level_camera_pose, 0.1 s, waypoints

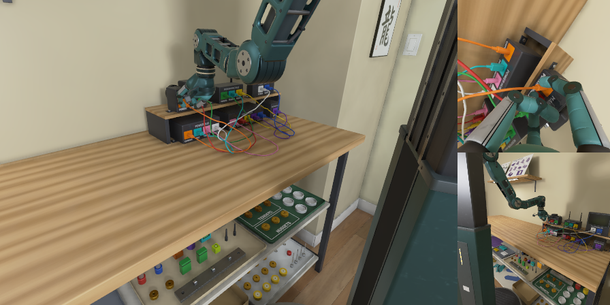R -140 228 892, -46 72 52, -48 -70 54, 29, tips 0 29 106, 17 10 152, -17 10 152. Base. Camera 370, 0 42 91, 100 -1 0
R465557473454572552452430554029t500500500i500500500m500500500 B500500500

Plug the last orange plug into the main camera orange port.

R466557472453571552453430553029t500500499
